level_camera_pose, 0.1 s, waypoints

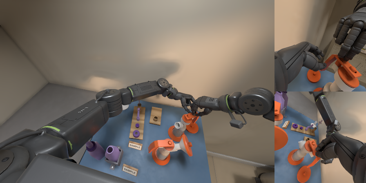R 266 436 245, -3 100 0, -75 -2 66, 1, tips 12 33 104, 19 46 105, 5 46 105, -8 33 55, -18 33 50. L 282 487 292, 36 47 -81, -93 10 -36, 20, tips 13 -23 105, 20 -55 105, 6 -55 105, -8 -34 55, -18 -33 50. Base. Camera 660, 0 76 65, 100 0 0
R566609311497600500425498566001t500500500i500500500m500500500r500500500l500500500 L570622323536547419407510464020t500500500i500500500m500500500r500500500l500500500 B500500500

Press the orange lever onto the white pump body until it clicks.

R566611311497600500424498565003t500499500i501503501m500501500r500500499l500500499 L570622323536547419407510464019l500500498
